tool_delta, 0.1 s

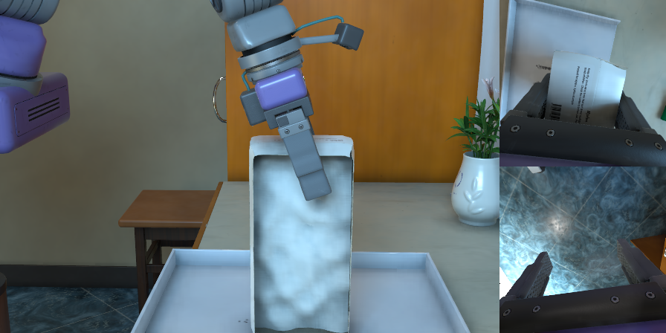R -530 44 733, 0 100 0, 100 0 -6, 94. L 70 189 721, 34 94 -2, -6 0 -100, 78. Camera 385, 0 24 97, 100 1 0

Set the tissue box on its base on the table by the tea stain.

L503499491500500500498
